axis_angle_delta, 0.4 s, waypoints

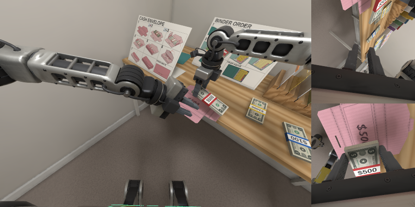R 492 -192 873, 0 -1 -100, 71 -70 0, 66. L 336 -109 927, 3 -84 -54, 27 -52 81, 22. Base. Camera 118 2 1203, 66 1 -75, 2 -100 0

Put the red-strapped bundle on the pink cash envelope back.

right position: 1.6 0.9 -3.0; rotation: 0.08 -0.99 0.07 0.2; gripper: 5.6
left position: -0.2 -3.4 -1.2; rotation: -0.62 -0.40 -0.68 20.3
base: 0.0 0.0 0.0
